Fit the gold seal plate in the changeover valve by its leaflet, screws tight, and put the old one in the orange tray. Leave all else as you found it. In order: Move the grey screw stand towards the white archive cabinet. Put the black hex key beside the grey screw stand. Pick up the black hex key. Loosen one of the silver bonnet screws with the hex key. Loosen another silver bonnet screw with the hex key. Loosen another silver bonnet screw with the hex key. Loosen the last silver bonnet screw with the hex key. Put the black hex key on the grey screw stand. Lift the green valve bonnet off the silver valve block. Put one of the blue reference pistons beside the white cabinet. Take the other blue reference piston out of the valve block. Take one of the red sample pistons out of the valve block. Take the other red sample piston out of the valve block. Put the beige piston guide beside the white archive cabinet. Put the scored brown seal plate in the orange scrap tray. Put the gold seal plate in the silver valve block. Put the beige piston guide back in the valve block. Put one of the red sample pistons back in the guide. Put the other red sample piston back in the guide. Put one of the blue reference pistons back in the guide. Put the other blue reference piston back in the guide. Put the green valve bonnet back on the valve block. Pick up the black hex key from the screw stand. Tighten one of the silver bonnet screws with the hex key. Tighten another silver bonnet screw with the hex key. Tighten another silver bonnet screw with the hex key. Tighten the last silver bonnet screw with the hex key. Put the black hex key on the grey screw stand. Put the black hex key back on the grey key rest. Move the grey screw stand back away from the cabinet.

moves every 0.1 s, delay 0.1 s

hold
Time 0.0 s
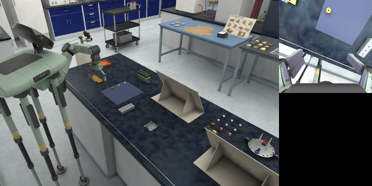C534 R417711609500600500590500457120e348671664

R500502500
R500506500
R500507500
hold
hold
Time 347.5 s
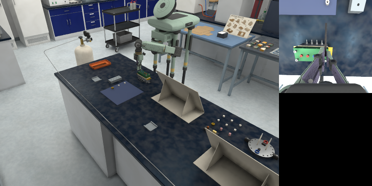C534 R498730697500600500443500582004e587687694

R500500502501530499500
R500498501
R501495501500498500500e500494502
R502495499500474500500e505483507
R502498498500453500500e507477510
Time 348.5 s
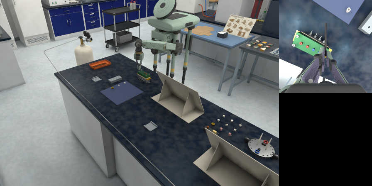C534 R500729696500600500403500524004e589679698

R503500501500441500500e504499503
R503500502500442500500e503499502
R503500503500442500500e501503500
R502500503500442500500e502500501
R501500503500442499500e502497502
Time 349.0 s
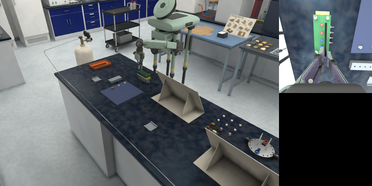C534 R501729697500600500432500426004e591677700

R501500503500442499500e500500500
R500500504500442500500e500505498
R499500503500442500500e500499500
R498500503500442500500e498498500
R498500503500441500500e498500499
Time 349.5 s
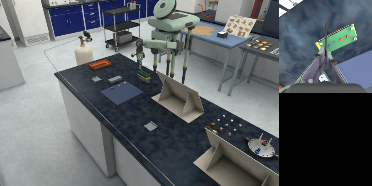C534 R501729699500600500532500405004e591677700

R497500502500442500500e497500499
R497499502500442500500e496502497
R497500501500442499500e496503496
R497500500500442499500e496497499
R496500499500441500500e497498499
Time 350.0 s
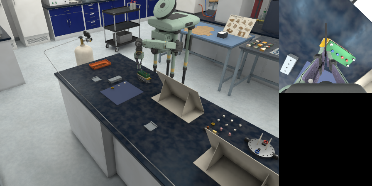C534 R500729700500600500598500482004e590678699

R496499499500441500500e498498499
R497500498500444500500e497501498
R498500498500455500500e498504497
R499501499500470500500
R500503500500485500500
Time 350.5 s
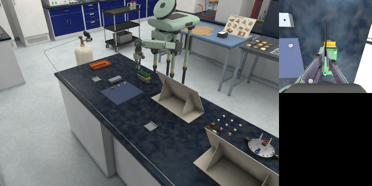C534 R498729699500600500573500568004e588677698

R500506500500494500500
R500505500500499500500
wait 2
R500502500
R500499499
hold
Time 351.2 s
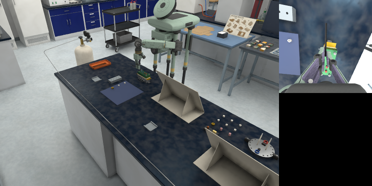C534 R498730699500600500566500575004e588676699

hold
R500502500
R499505500
hold
R500502500
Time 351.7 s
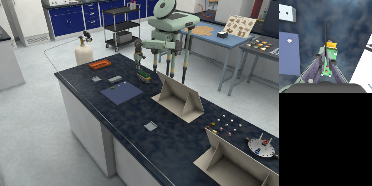C534 R498730699500600500566500575004e588677699

hold
hold
R501501501500513500500e500510496
R501500502500529500500
R502500502500544500500
R503500502501555500500
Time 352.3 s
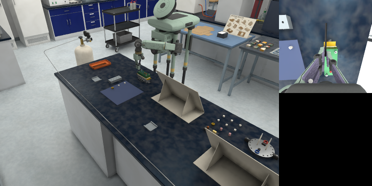C534 R498730699500600500584500554004e588680697

R504500501501561500500e501516495
R504500501501560500500e502506499
R503500500500560500500e503503500
R503500500500562500500e503501501
R503500499500561500500e502504500
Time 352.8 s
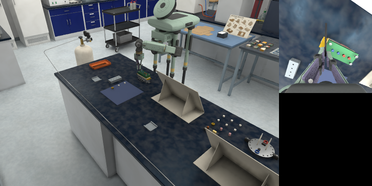C534 R500730699500600500586500449004e589687695

R503500498500561500500e503501501
R502500498501561500500e501504499
R502500497501561500500e501502500
R501501497500560500500e501496502
R500501497500562500500e501495502
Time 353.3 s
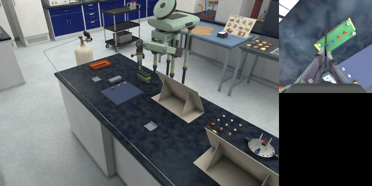C534 R501731698500600500492500400004e590688695

R499500497500561500500e499496501
R499500498500561500500e498498500
R498500498500561500500e497502498
R498501499500561500500e496499499
R497501499500562499500e495501497
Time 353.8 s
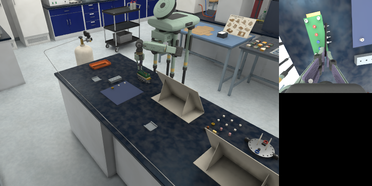C534 R500731696500600500407500463004e590687695

R497501500500562500500e495500498
R497501501501561500500e496498499
R497501501500561500500e496501498
R497501502500561500500e496503497
R498501503500558500500e496501498
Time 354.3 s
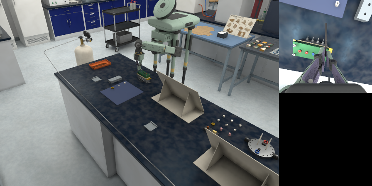C534 R499731696500600500426500567004e588687694

R499501502500547500500
R500500502500531500500
R500498501
R500495500500498499500
R501495499500474499500e503484506
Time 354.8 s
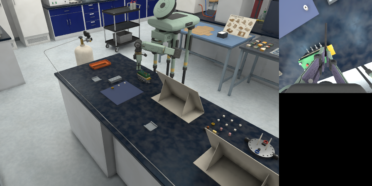C534 R498730697500600500476500597004e586690693

R502498498500454500500e507476511
R503500497500443500500e508479511
R503500498500442500500
R503500499500441500500
R504499500500442500500e506491507
